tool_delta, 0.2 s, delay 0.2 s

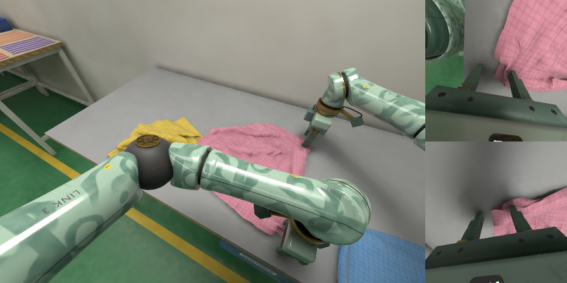R 340 457 426, -7 100 -1, -48 -4 -88, 55. L 171 456 107, 0 100 6, 48 -5 88, 55. Base. Head 0 48. Camera 617, 0 74 67, 100 0 0

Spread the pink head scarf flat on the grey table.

R499501492 L500499492500500500500 B500500500
